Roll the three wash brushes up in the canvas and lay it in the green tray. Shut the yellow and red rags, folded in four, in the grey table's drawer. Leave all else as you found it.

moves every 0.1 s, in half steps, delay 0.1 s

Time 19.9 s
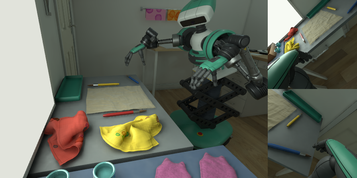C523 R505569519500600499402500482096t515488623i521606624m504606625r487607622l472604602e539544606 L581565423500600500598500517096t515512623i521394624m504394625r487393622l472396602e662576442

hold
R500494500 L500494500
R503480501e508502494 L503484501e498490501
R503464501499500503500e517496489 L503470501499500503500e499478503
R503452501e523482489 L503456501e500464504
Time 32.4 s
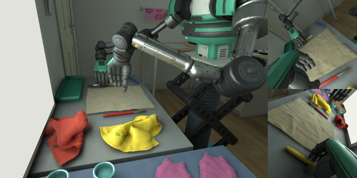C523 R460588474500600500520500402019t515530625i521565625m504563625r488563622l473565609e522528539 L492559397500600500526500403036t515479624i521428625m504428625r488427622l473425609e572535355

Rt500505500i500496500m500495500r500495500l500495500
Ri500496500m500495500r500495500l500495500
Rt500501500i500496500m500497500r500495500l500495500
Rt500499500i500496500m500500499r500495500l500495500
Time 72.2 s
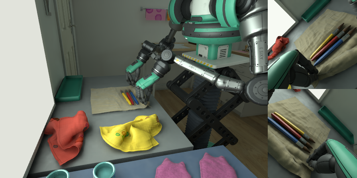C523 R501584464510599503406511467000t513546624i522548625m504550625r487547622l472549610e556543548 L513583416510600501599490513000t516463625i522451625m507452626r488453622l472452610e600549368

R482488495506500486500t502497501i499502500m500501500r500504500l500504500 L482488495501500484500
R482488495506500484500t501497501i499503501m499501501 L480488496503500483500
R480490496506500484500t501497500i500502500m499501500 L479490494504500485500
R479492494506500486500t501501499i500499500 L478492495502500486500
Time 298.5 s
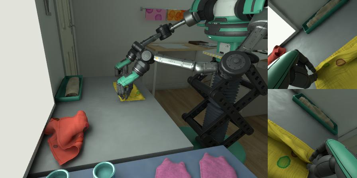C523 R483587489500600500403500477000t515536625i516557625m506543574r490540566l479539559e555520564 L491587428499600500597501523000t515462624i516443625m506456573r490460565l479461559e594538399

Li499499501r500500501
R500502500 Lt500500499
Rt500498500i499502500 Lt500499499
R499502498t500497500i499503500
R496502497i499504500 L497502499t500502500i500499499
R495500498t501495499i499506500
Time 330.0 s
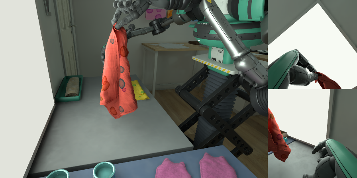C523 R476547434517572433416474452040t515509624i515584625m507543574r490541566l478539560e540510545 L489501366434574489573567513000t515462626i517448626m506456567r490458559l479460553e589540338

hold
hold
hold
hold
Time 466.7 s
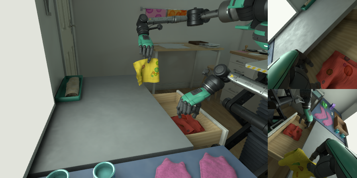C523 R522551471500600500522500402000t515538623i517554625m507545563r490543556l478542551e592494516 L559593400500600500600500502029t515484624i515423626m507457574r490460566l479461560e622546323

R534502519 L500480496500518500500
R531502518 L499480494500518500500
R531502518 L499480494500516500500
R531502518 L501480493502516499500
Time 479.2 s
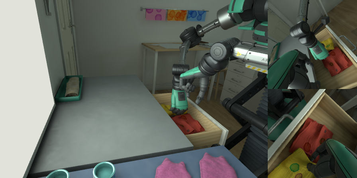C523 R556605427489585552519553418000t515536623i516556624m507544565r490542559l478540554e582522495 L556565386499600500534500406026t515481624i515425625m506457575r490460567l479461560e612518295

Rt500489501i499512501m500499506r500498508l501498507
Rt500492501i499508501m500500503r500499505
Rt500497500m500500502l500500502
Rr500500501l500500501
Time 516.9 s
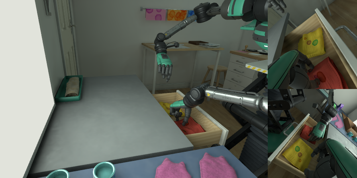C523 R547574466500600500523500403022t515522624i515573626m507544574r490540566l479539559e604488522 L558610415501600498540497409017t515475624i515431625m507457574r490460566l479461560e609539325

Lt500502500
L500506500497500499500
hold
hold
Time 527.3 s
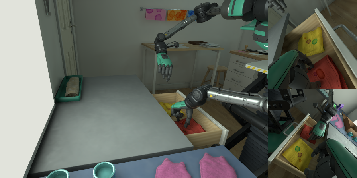C523 R547575466500600500523500403022t515522624i515573626m507544574r490540566l479539559e604488522 L559610412501600498540497409024t515481624i515427625m507457574r490460566l479461560e610539323

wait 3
Li500496500
hold
L502504499502500499500
hold
Lt500499500
Lt500495500i500504500
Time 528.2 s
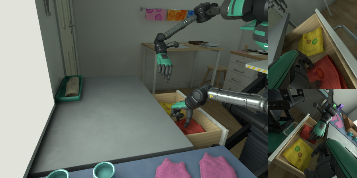C523 R547574466500600500523500403022t515522624i515573626m507544574r490540566l479539559e604488522 L559610412501600499541499409025t515480624i515425625m507457574r490460566l479461560e611539323

L500504500
Lt500495500i500505500
Lt500495500i500505500
Lt500495500i500505500
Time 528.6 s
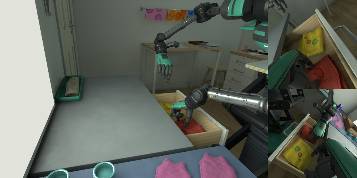C523 R547574466500600500523500403022t515522624i515573626m507544574r490540566l479539559e604488522 L559610413501600499541498409019t515477625i515428625m507457574r490460566l479461560e611539323

Lt500495500i500505500
Lt500495500i500506500
Lt500494500i500506500
Lt500494500i500507500
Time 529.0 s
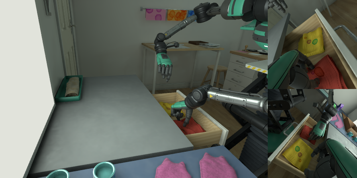C523 R547574466500600500523500403022t515522624i515573626m507544574r490540566l479539559e604488522 L559610413501600499541498409014t515473625i515432626m507457574r490460566l479461560e611539323

Lt500493499i500507499
Lt500493499i501508499
Lt500493499i501507499
Li501506500
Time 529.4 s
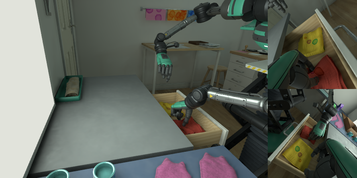C523 R547574466500600500523500403022t515522624i515573626m507544574r490540566l479539559e604488522 L559610413501600499541498409005t514469625i516440626m507457574r490460566l479461560e611539323

Lt501496500i501505500
Lt501499500i501506500
Lt501496499i501504499
Lt502484495i502515495m500500498r500500499l500500499
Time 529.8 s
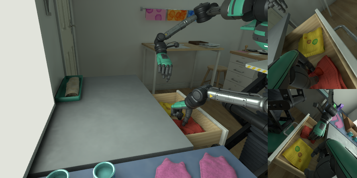C523 R547574466500600500523500403022t515522624i515573626m507544574r490540566l479539559e604488522 L559610413501600499541498409004t514469625i516442627m507457574r490460566l479461560e611539323

L503504496t503473490i504524489m500500497r500500497l500500497
Lt504469487i505527486m500500497l501500497
L502504499t504472488m500500497r500500497
Lm500500497r500500497l501499497
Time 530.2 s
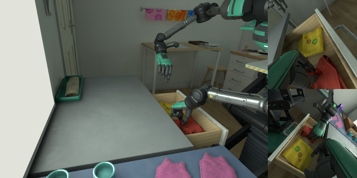C523 R547575466500600500523500403022t515522624i515573626m507544574r490540566l479539559e604488522 L559610412501600499541498409000t515463624i517447625m507457571r490460563l479461557e611539323

Lm500500497
Lm500500497r500500497
Lm500500497r500500497l500500498
Lm500500497l500500498
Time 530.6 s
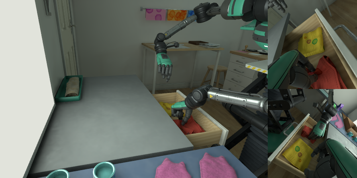C523 R547574466500600500523500403022t515522624i515573626m507544574r490540566l479539559e604488522 L559610412501600499541498409000t515462624i517447625m507456567r491460560l479460554e611539323

L502506499m500500497r500499497l500500498
Lm500500497l500499498
Lm500499498
Lr499499499
L502502499m500499499l500499499
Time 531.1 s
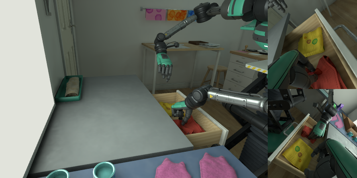C523 R547574466500600500523500403022t515522624i515573626m507544574r490540566l479539559e604488522 L559610412501600499541498409000t514462624i517447625m507455563r490459557l479459551e611539323

L502500499r499499499
L500494500r500498499
L500486500
L500480500
L500478500
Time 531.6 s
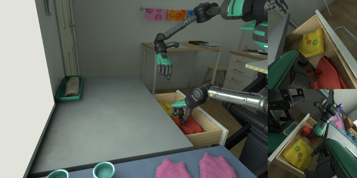C523 R547575466500600500523500403022t515522624i515573626m507544574r490540566l479539559e604488522 L559608412501600499540498409000t514462624i517447625m507455563r490457556l478458551e611539322

L501476497
L501476497
L500478496
L500478496500502500500
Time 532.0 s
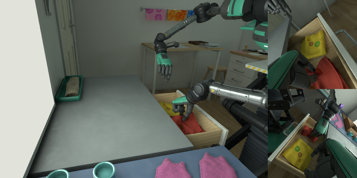C523 R547574466500600500523500403022t515522624i515573626m507544574r490540566l479539559e604488522 L559603412501600498541498409000t514462624i517447625m507455563r490457556l478458551e610538320

L502478495500504500500
L504478494500504500500
L503478492500504500500
L501478493501504502500
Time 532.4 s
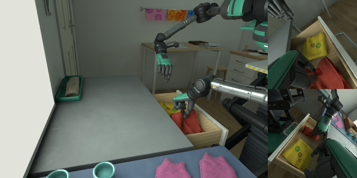C523 R547575466500600500523500403022t515522624i515573626m507544574r490540566l479539559e604488522 L560599411501600498538498408000t515462624i517447625m507455563r490457556l478458551e610536318

L501480493
L503480492502504499500
L503484492
L500488496500502500500
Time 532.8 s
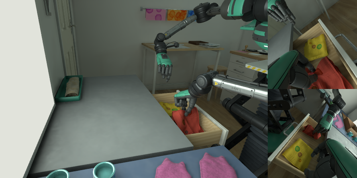C523 R546575466500600500523500403022t515522624i515573626m507544574r490540566l479539559e604488522 L560594409500600499536499407000t515462624i517447625m507455563r490457556l478458551e610535315

L501494497
hold
hold
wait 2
L500494500
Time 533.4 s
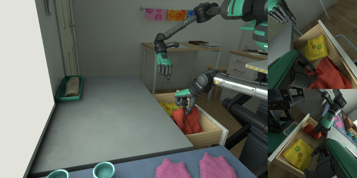C523 R547575466500600500523500403022t515522624i515573626m507544574r490540566l479539559e604488522 L560594409500600499536499407000t515462624i517447625m507455563r490457556l478458551e610534315

L499488498
L500480496500502500500
L502474495
L502468495500502500500
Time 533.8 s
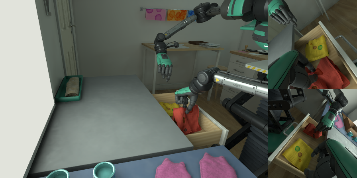C523 R546575466500600500523500403022t515522624i515573626m507544574r490540566l479539559e604488522 L560590408500600499535499406000t515462624i517447625m507455563r490457556l478458551e609533313

L502466495502504499500
L500466496
L500468496500502500500
L502468495500502500500
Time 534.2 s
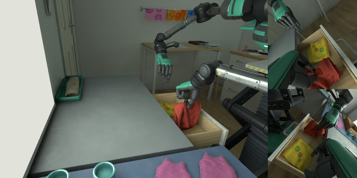C523 R547575466500600500523500403022t515522624i515573626m507544574r490540566l479539559e604488522 L560583407500600500533500406000t515462624i517447625m507455563r490457556l478458551e608531311

L502466495500504500500
L501466493
L501466493500502500500
L502468490500502500500
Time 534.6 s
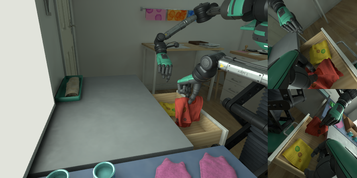C523 R547575466500600500523500403022t515522624i515573626m507544574r490540566l479539559e604488522 L561576406500600500531500405000t515462624i517447625m507455563r490457556l478458551e607529309

L504468489500504500500e495482485
L504468489502504499500
L503468488500504500500
L502470486500504500500
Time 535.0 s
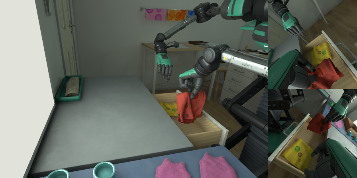C523 R546575466500600500523500403022t515522624i515573626m507544574r490540566l479539559e604488522 L561569403500600500528500404000t515462624i517447625m507455563r490457556l478458551e607525306

L502470486500504500500
L503470488499504498500
L505470487499504498500
L505468487500504500500
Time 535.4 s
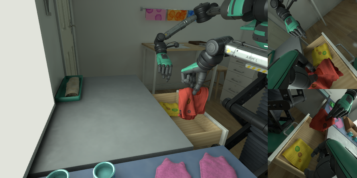C523 R546575466500600500523500403022t515522624i515573626m507544574r490540566l479539559e604488522 L562563401500600500526500403000t515462624i517447625m507455563r490457556l478458551e607523304

L504468485500504500500
L502470486500504500500
L503474488
L502480490500502500500
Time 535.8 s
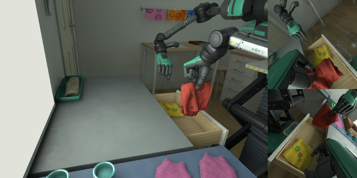C523 R547575466500600500523500403022t515522624i515573626m507544574r490540566l479539559e604488522 L562557398500600500524500403000t515462624i517447625m507455563r490457556l478458551e607520301

L502486495
L501492497500502500500
hold
hold
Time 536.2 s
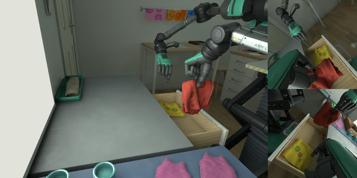C523 R547575466500600500523500403022t515522624i515573626m507544574r490540566l479539559e604488522 L563555397500600500522500403000t515462624i517447625m507455563r490457556l478458551e607519301

hold
hold
hold
hold
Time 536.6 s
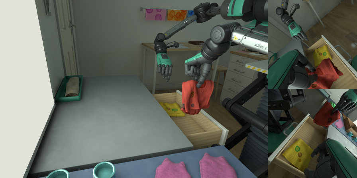C523 R547575466500600500523500403022t515522624i515573626m507544574r490540566l479539559e604488522 L563555397500600500523500403000t515462624i517447625m507455563r490457556l478458551e607519301

hold
hold
L502504499
L503508496
L503516492
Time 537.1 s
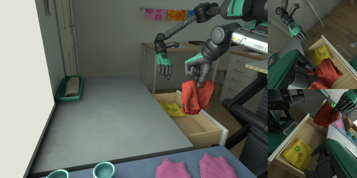C523 R546575466500600500523500403022t515522624i515573626m507544574r490540566l479539559e604488522 L563557396500600500523500403000t515462624i517447625m507455563r490457556l478458551e607520301

L504522489
L503528488
L503528488
L503528488
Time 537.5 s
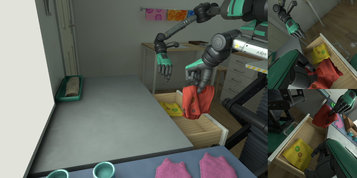C523 R547575466500600500523500403022t515522624i515573626m507544574r490540566l479539559e604488522 L563562394500600500523500403000t515462624i517447625m507455563r490457556l478458551e610521299

L505526487
L505526487
L506524484
L506520479
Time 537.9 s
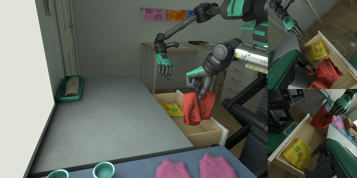C523 R547575466500600500523500403022t515522624i515573626m507544574r490540566l479539559e604488522 L564567391500600500523500403000t515462624i517447625m507455563r490457556l478458551e613523297

L506518477
L506514477
L507510474
L506506472499500498500
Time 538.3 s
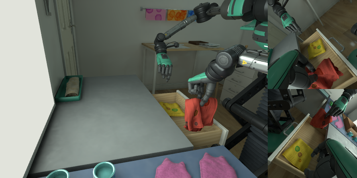C523 R547575466500600500523500403022t515522624i515573626m507544574r490540566l479539559e604488522 L565570386500600500523500403000t515462624i517447625m507455563r490457556l478458551e617522294

L507504470
L507504470
L507502470
L507500470
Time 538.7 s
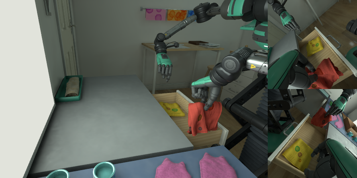C523 R547575466500600500523500403022t515522624i515573626m507544574r490540566l479539559e604488522 L567571380501600500523500403000t515462624i517447625m507455563r490457556l478458551e621521290

L507500470e519484480
L507502470
L507502468
L507500470
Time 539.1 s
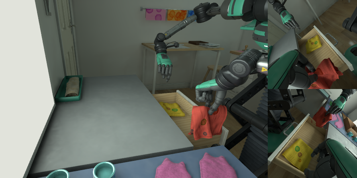C523 R547575466500600500523500403022t515522624i515573626m507544574r490540566l479539559e604488522 L569572372501600500523500403000t515462624i517447625m507455563r490457556l478458551e626518286

L507500470
L508500471
L506500472
L506500479
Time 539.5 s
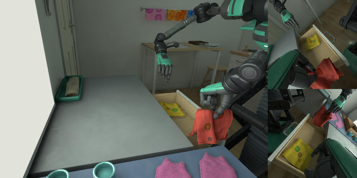C523 R547575466500600500523500403022t515522624i515573626m507544574r490540566l479539559e604488522 L570572367501600500523500403000t515462624i517447625m507455563r490457556l478458551e630516283

L503502488
L502500495
hold
hold
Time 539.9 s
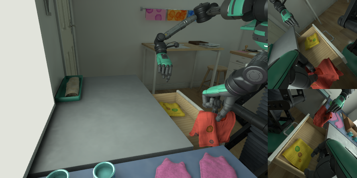C523 R547575466500600500523500403022t515522624i515573626m507544574r490540566l479539559e604488522 L570572366501600500523500403000t515462624i517447625m507455563r490457556l478458551e631515282

hold
hold
hold
L501500497499500503500
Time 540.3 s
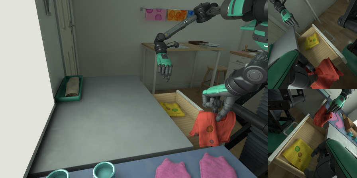C523 R547575466500600500523500403022t515522624i515573626m507544574r490540566l479539559e604488522 L570572366501600500523500403000t515462624i517447625m507455563r490457556l478458551e631515283

L504500494500500504500
L505498488499500507500
L506496486498500510500
L507496483498500510500
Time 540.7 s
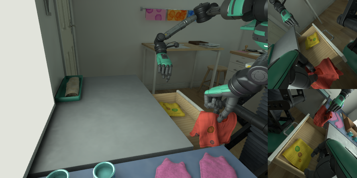C523 R547575466500600500523500403022t515522624i515573626m507544574r490540566l479539559e604488522 L571572364496600499523500403000t515462624i517447625m507455563r490457556l478458551e634514281

L509498482496500511500
L509498482496500511500
L509498482496500511500
L506496481498500510500
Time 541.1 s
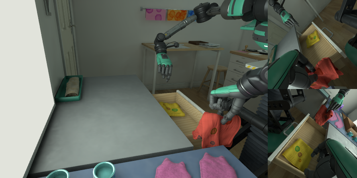C523 R547575466500600500523500403022t515522624i515573626m507544574r490540566l479539559e604488522 L573571359487599497523500403000t515462624i517447625m507455563r490457556l478458551e639511278

L507494483498500510500
L506494481498500510500
L506494481497500508500
L506494484499500507500
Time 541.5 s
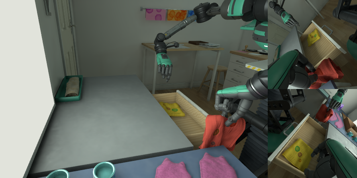C523 R547575466500600500523500403022t515522624i515573626m507544574r490540566l479539559e604488522 L573570356481598495523500403000t515462624i517447625m507455563r490457556l478458551e644508276

L506494486499500507500
L505494487498500505500
L503496492
L500498496499500503500
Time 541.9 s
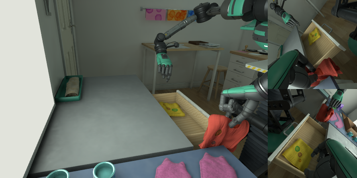C523 R547574466500600500523500403022t515522624i515573626m507544574r490540566l479539559e604488522 L574569353477597494523500403000t515462624i517447625m507455563r490457556l478458551e647505275

hold
hold
hold
hold
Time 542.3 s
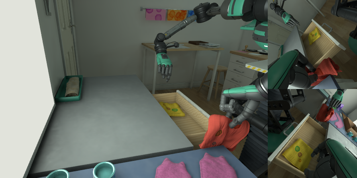C523 R547575466500600500523500403022t515522624i515573626m507544574r490540566l479539559e604488522 L574569353477597494523500403000t515462624i517447625m507455563r490457556l478458551e647505275

hold
hold
hold
hold
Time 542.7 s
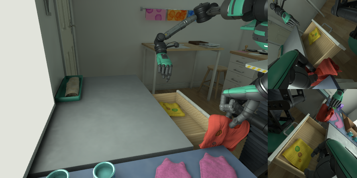C523 R547575466500600500523500403022t515522624i515573626m507544574r490540566l479539559e604488522 L574569353477597494523500403000t515462624i517447625m507455563r490457556l478458551e647505275

L500500504
L499502507
L498506514
L498508519
